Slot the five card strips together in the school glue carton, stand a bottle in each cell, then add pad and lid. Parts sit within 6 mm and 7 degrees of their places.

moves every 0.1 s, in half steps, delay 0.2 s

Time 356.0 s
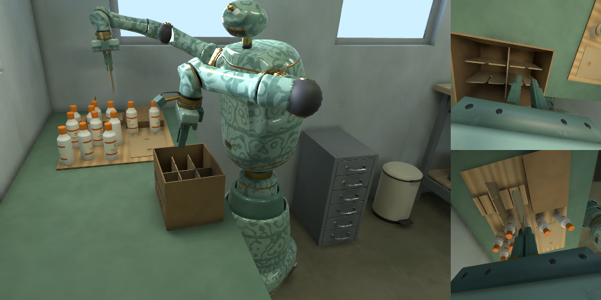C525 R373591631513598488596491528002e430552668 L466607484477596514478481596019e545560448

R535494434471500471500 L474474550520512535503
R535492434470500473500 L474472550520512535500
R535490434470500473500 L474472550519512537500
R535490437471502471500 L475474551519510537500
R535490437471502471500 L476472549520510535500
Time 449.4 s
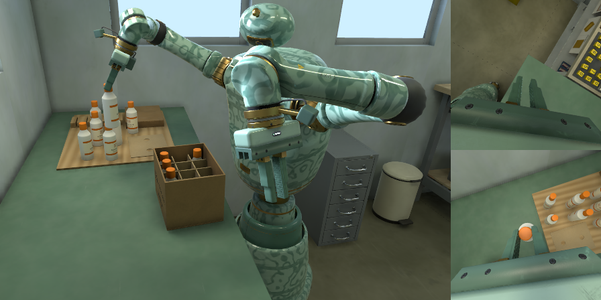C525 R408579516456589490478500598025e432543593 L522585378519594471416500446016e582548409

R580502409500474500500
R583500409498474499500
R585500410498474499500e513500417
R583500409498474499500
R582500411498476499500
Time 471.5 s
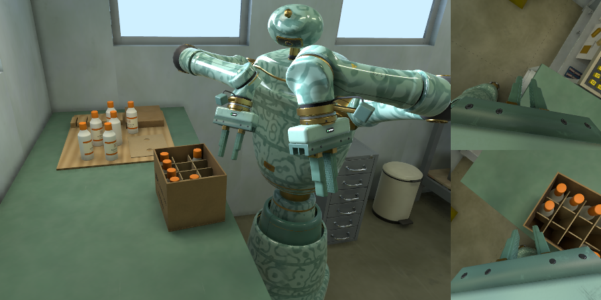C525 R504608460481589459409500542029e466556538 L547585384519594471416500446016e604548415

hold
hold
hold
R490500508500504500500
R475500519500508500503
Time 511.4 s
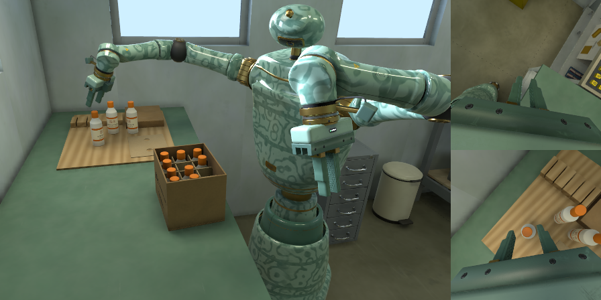C525 R370612575458589516534499594046e452562610 L548585384519594471416500445016e607548416

hold
hold
hold
R502510501
R500522500498500499500
R500534500
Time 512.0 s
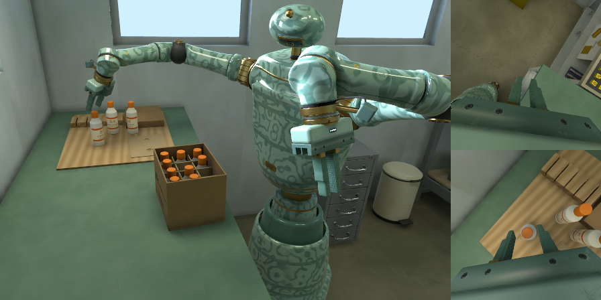C525 R370615575457589516534500594046e451564610 L548585384519594471416500445016e607548416

R500536500
R502532501
R502522501
hold
hold
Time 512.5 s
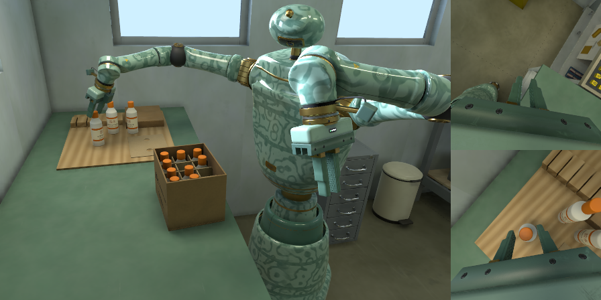C525 R370623575458589515534500594046e451567610 L548585384519594471416500445016e607548416

hold
R500500500500500500460
R500500500500500500460
R500500500500500500475
hold
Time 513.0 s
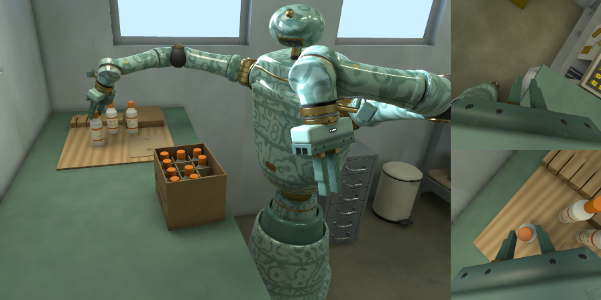C525 R370624575458589515534500594025e451567610 L548585384519594471416500445016e607548416

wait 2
R502486501
R502472501
R503452499
R506438494
R520442482500498500500
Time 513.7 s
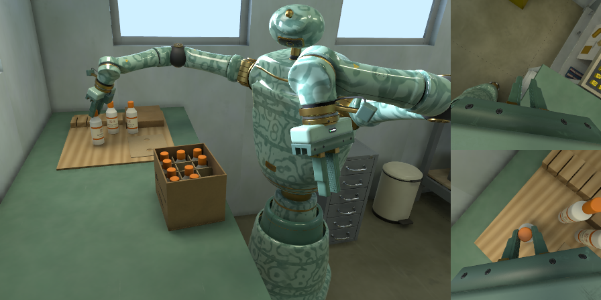C525 R370622575458589515534500594025e451566610 L547585384519594471416500445016e607548416

R536456469500496500500
R554462452500494500500
R567458437500492500500
R574456429500490500500
R578454427500490500500
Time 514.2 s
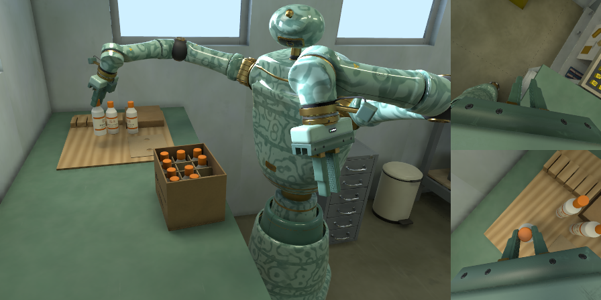C525 R377609568457589514531500595025e452560611 L548585385519594471416500445016e606548416

R578454427500490500500
R578456427500492500500
R578458427500492500500
R578456427500490500500
R577454429498490499500
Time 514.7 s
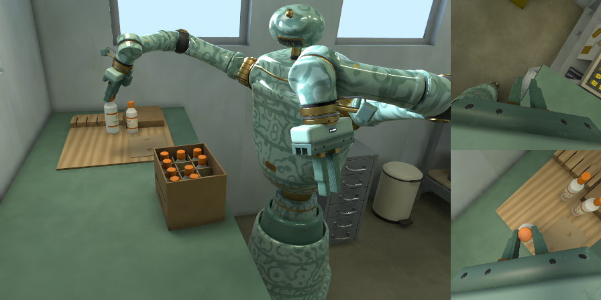C525 R397598550456589511523500597025e454552609 L548585385519594471416500445016e606548416

R577454429498490499500e504472459
R578456427501490498500
R578458427501490498500
R578462427500490500500
R581466427499490502500
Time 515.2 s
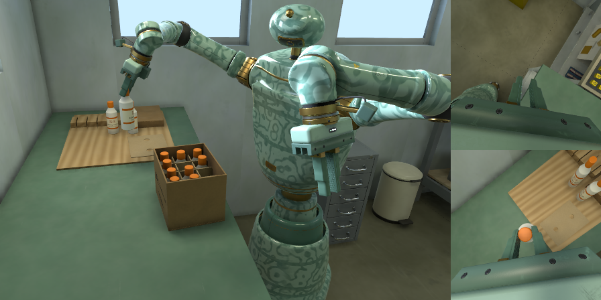C525 R417587531455589507515499599025e455543598 L548585385519594471416500445016e607548416

R584476426500490500500
R583484423500490500500
R584492422500490500500
R583496423500490500500
R583500423498490499500e520496424
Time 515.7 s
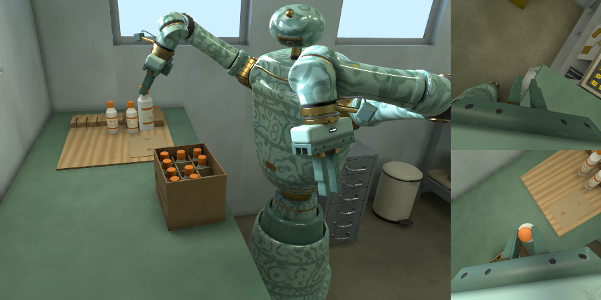C525 R438580512455589504506499600025e459535582 L548585384519594471416500445016e607548416

R583500423498490499500e523500424
R579502426500490500500
R576502431500490500500
R567500439499490502500
R554500452499492502500
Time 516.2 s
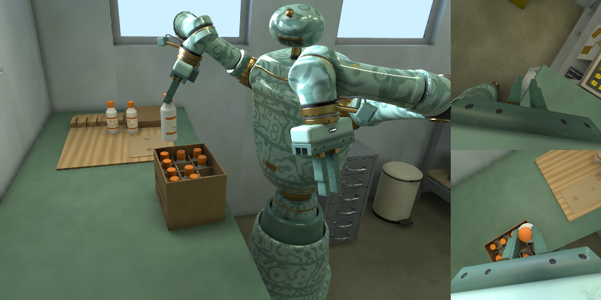C525 R459580492455589500498499600025e466533562 L548585384519594471416500445016e607548416

R533508469
R517514485498498499500
R506516494
R503514499
R502508501
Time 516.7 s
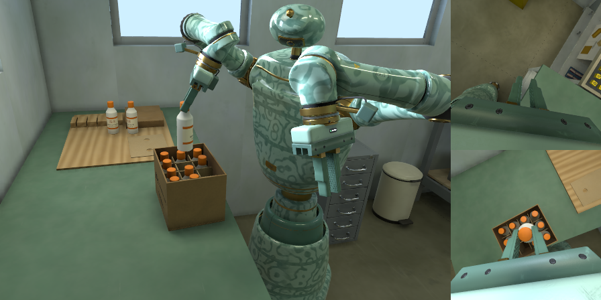C525 R471582481455589497492499600025e472534551 L548585384519594471416500446016e607548416

R501502503
R501500503
hold
hold
R498508499500498500500
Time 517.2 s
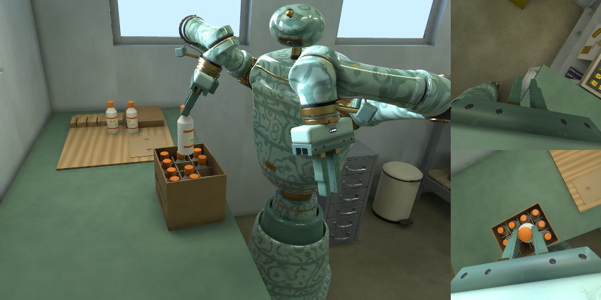C525 R471584481455589497492499600025e471535550 L548585384519594471416500445016e607548416

R496520499498498499500
R497528501
R499528502
R500530500
R502532501e487526494
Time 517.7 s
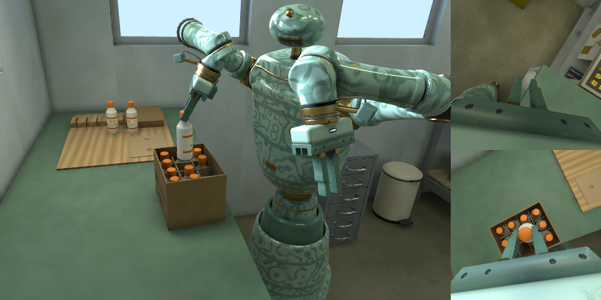C525 R470589480455589496491500600025e469537550 L548585384519594471416500445016e607548416

R501530503
R501524503
R500520500
R502524501
R502538501
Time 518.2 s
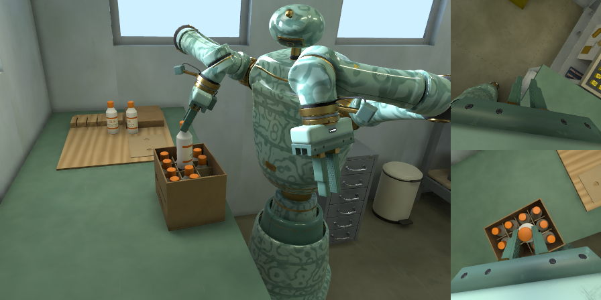C525 R470596480455589496491500600025e467542549 L548585384519594471416500445016e607548416

R502552501
R502564501
R500568500
R499570502
R502568501
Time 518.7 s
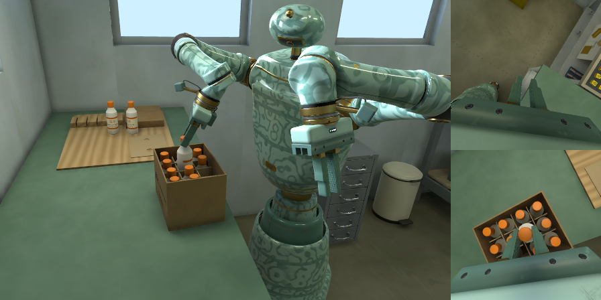C525 R470609480455589496491500600025e464549548 L548585384519594471416500446016e607548416

R502556501
R502540501
R501524503e496524495
R502512501
R502504501
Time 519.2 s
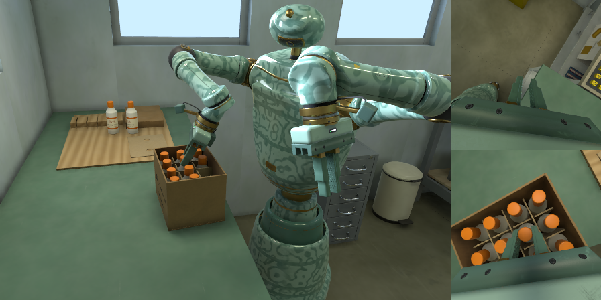C525 R470624480455589496491500600025e462558545 L548585384519594471416500445016e607548416

hold
hold
hold
R499502502500500500510
R499502502500500500504
hold
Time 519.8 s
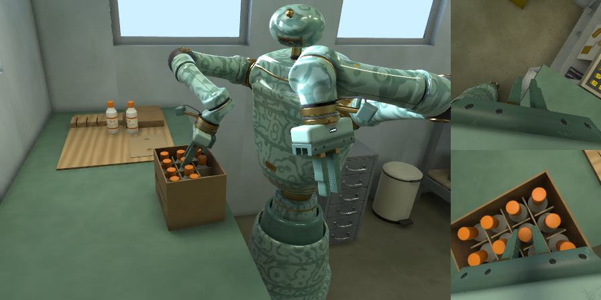C525 R471625480455589496491500600030e462560545 L548585384519594471416500445016e607548416

R500502500
R502490501
R502476501
R501462503
R498448506
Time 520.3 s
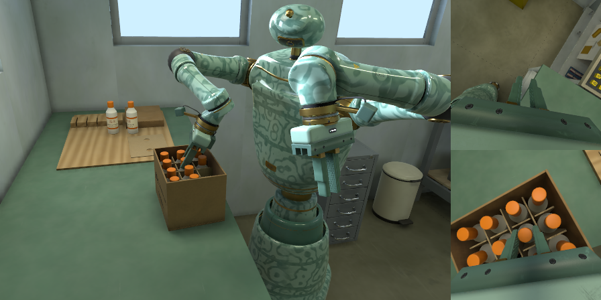C525 R470625480455589496491500600029e462560545 L548585384519594471416500445016e607548416

R489450519501504498500
R478466540499510497500
R464484567498518496503
R451492587498522496500
R446496598498524496500e461502594
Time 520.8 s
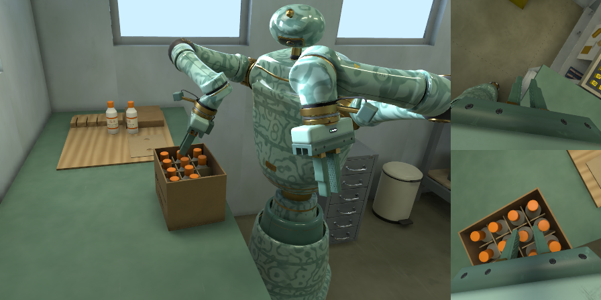C525 R468615485456590497494500600029e461553550 L548585384519594471416500445016e607548416

R445496603498526496500e466506597
R444496605499526494500e472506602
R444498605499526494500e479504602
R443498606499526494504e489506606
R443496606501526496500e496508603
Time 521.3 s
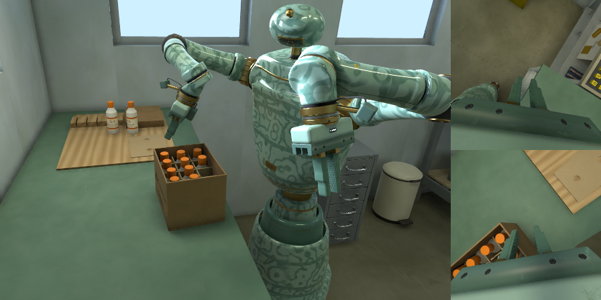C525 R454613509460591504516503599032e452553575 L548585384519594471416500445016e607548416

R443496606501526496505
R442496603498526496500
R442496603498526496507
R443496606498526496500
R444498605501526496500
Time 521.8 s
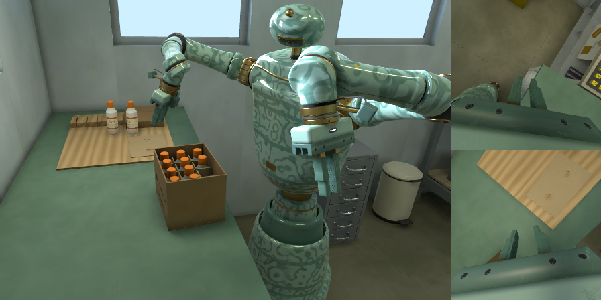C525 R438612539466594511540504592033e452556608 L548585384519594472416500445016e607548416

R444496605501526496500
R444496605499526497500
R444496605498526496500
R442496603498528496504
R442496603501526496500
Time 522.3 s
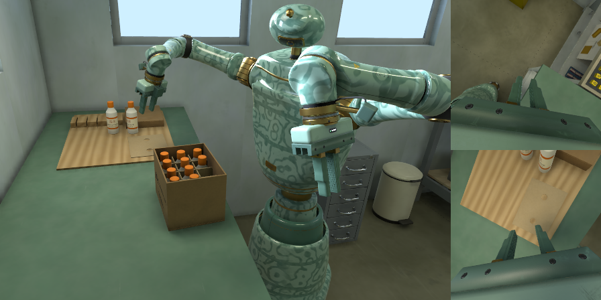C525 R425612563473595516558503581039e458560624 L548585384519594472416500445016e607548416

R442496603501526496500
R443496606499526497500
R445496603498526496500
R447496600499524497500
R453498587499522497503
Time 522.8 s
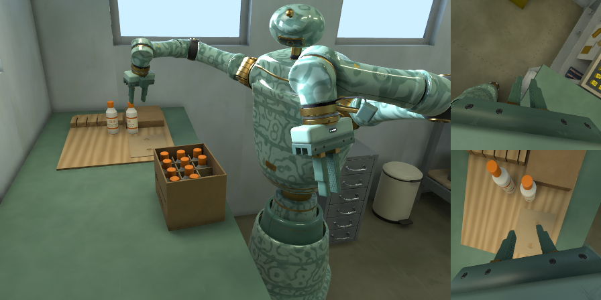C525 R408611592482596519577502564043e465565637 L548585384519594471416500446016e607548416

R462500571501518498500
R473506551501512498500
R484518528500506500500
R492524512
R498522503502502501500
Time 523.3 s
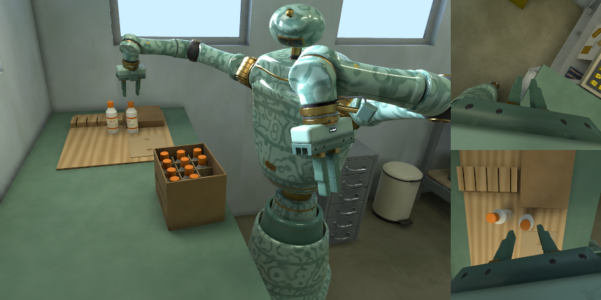C525 R399611610488597520586500551046e466566638 L548585385519594471416500446016e607548416

R499516502
R500510500
hold
R502500501
hold
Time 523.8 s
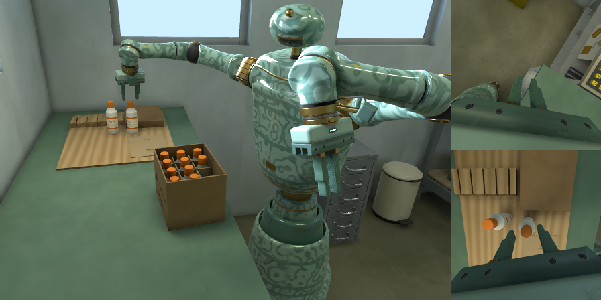C525 R398616611488597521587500550046e466568638 L548585384519594471416500445016e607548416

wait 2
R501504498
R502510497498500499500
R501520498
R500526500
R500524500
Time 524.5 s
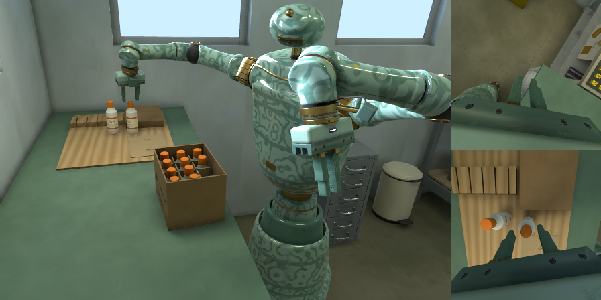C525 R398619611488597520587500550046e466568638 L548585384519594471416500445016e607548416

R502516501
hold
hold
hold
R500500500500500500460
R500500500500500500460
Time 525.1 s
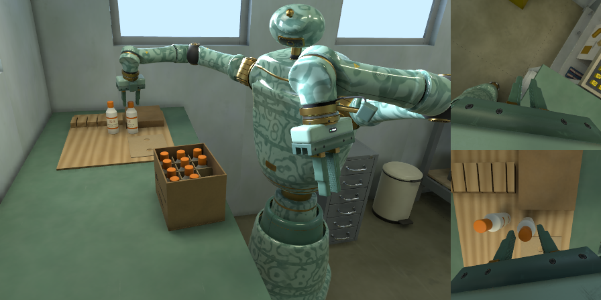C525 R398623611488597520587500550046e466570638 L548585385519594471416500445016e607548416

R500500500500500500460
R500498500500500500490
R500498500500500500490
R502498501500500500490
hold
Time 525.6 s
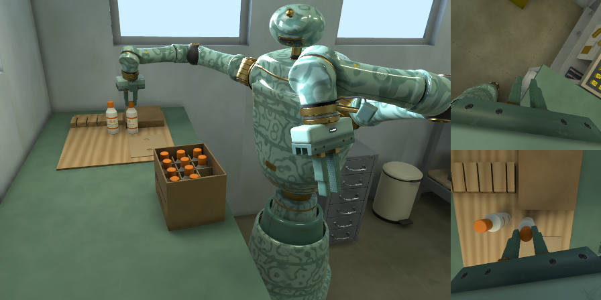C525 R398623611489597521587500550025e465569638 L548585385519594471416500445016e607548416

hold
hold
hold
R501498498
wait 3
R502486501
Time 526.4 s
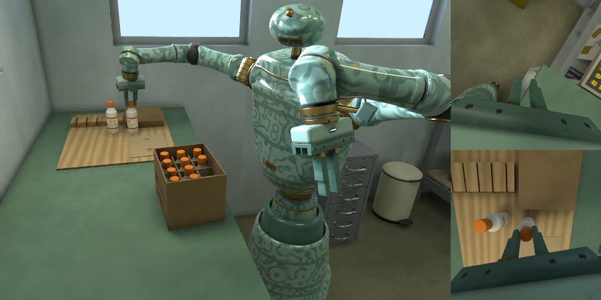C525 R398623611489597521587500550025e465569638 L548585384519594471416500445016e607548416

R502470501
R501452498
R503440495500498500500
R515448478500492500500
R527462460502484501500
R541468436502476501500
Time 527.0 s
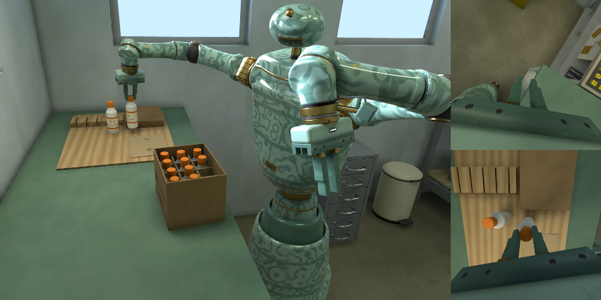C525 R398614610489597520586500550025e465567638 L548585385519594471416500445016e607548416

R549466420500470500500
R556466410498468499500
R558466407498466499500e494472484
R558466407498466499500
R558466407501466498500
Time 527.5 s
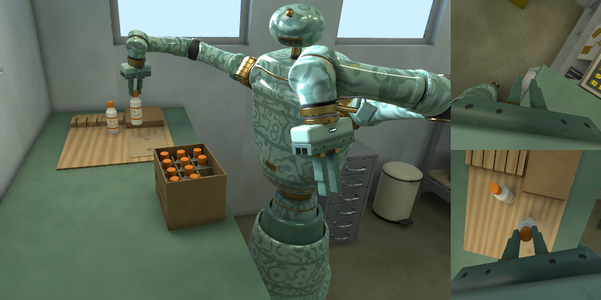C525 R410604591483597517571500570025e465562636 L548585384519594471416500445016e607548416

R558466407501466498500
R558466407498466499500
R559466405498466499500
R558466407498466499500
R559466405498466499500
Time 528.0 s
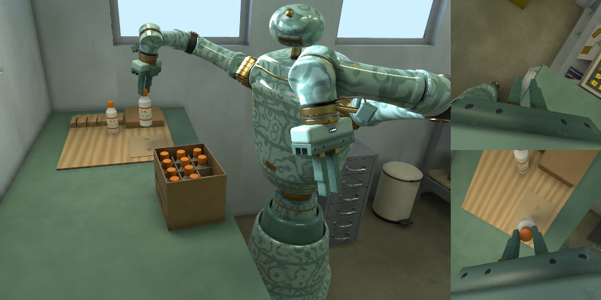C525 R424596569479597512549499587025e462556629 L548585384519594471416500445016e607548416

R561466406500466500500
R561466406500466500500
R559466405498464499500
R559466405498464499500
R559466405498466499500
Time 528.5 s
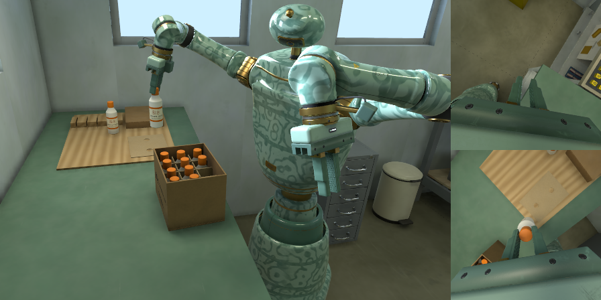C525 R439588545477597506521499598025e457546613 L548585384519594471416500445016e607548416

R562472404498466499500
R562478404498464499500
R562486402500464500500
R563490400500464500500
R564496401497464501500
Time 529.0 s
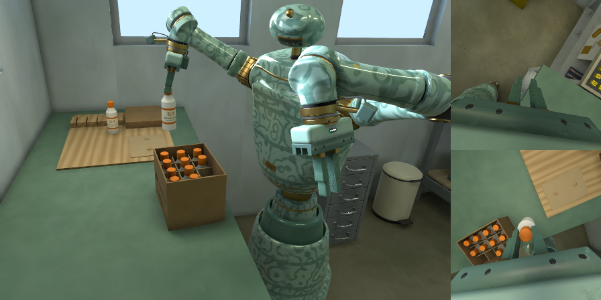C525 R454581520477597498489499599025e457539592 L548585384519594471416500445016e607548416

R564498401497464501500
R564500401498464499500
R564500401498464499500e525506409
R564502401498464499500
R564502401498464499500
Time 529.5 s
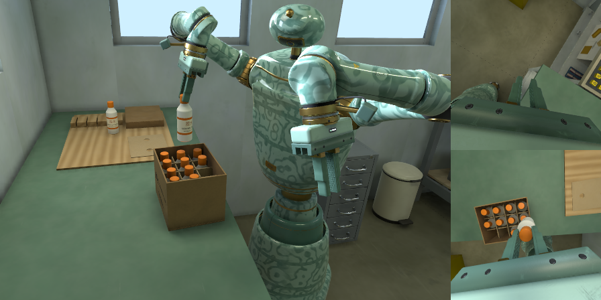C525 R472580493479597491456499590025e463536564 L548585384519594471416500445016e607548416

R563500403498464499500
R559500409497466501500
R551500421497470501500
R543502437497476501500
R528508459498484499500
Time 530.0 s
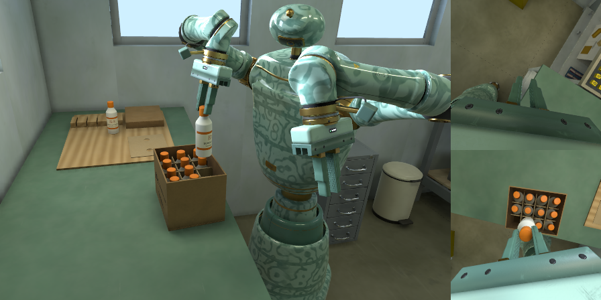C525 R487580470483597485432499574025e472537546 L548585384519594471416500445016e607548416

R517514475498492499500
R505516489500496500500
R501514498
R502508501
hold
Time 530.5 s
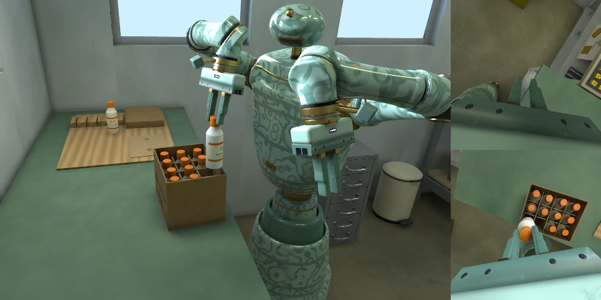C525 R493583460485597483423499564025e478540538 L548585384519594471416500446016e607548416

R500500500
hold
hold
hold
R498506499
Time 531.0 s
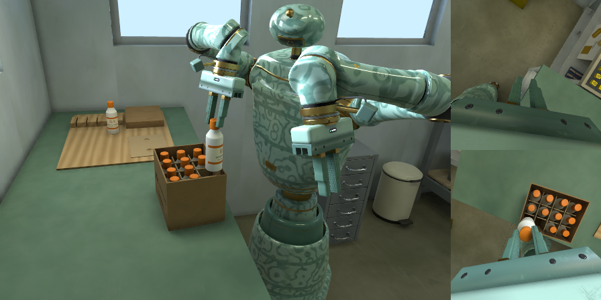C525 R493584460485597483423499564025e478540538 L548585384519594471416500445016e607548416

R495514497498502499500
R497522498
R499524502
R502528501
R502530501
R502526501
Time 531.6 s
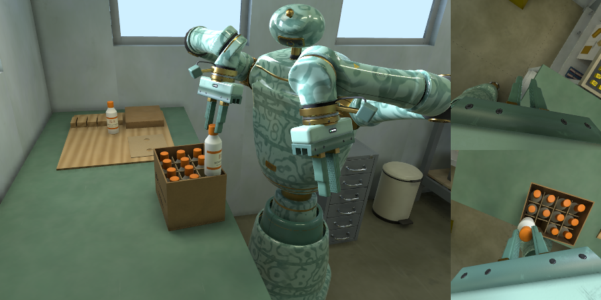C525 R492589459485597482424500565025e476543537 L548585384519594471416500445016e607548416

R502522501e491518499
R502520501e492518497
R502526501e492518497
R500538500e492522494
R502556501e488532497
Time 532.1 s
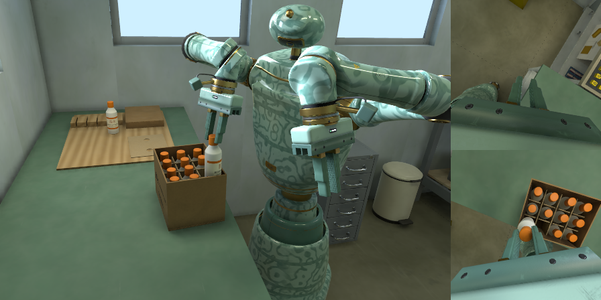C525 R493596459485597482424500565025e474547537 L548585384519594471416500445016e607548416

R502566501e487538494
R501570503e486542495
R499568502
R500564500
R502550501
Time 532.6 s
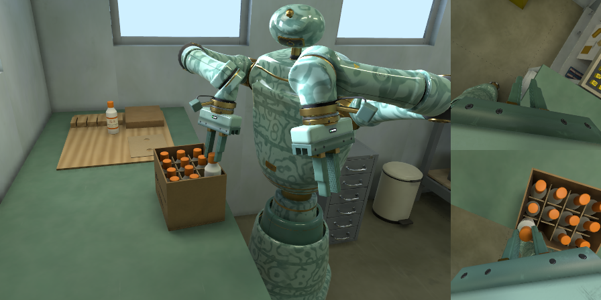C525 R493613459485597482424500565025e471558535 L548585384519594471416500446016e607548416

R503536502
R501522503
R501512503
R500504500
hold
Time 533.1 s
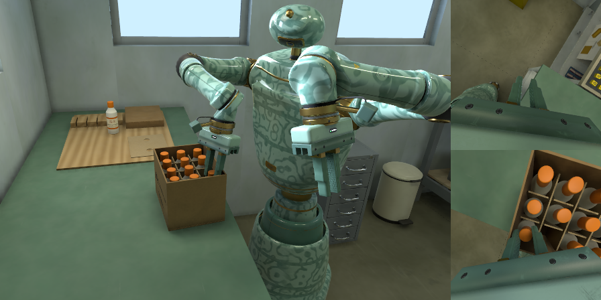C525 R493623459485597482424500565025e470563535 L548585384519594471416500445016e607548416

hold
R502500501499500502500
hold
hold
R500500500500500500510
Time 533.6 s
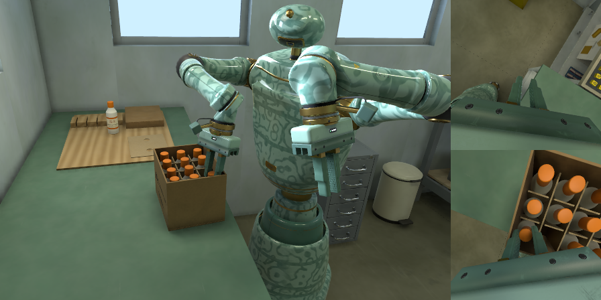C525 R493624459485597482424500565025e470563534 L548585384519594471416500445016e607548416

R499500502500500500505
hold
hold
R501498498
R500486500
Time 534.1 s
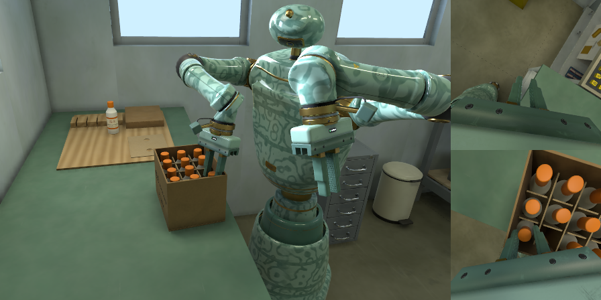C525 R493624460485597482424500565030e470563534 L548585384519594471416500446016e606548416

R499470502
R499452504
R496446509500502500500
R479456527499508502500
R462476549499514502500
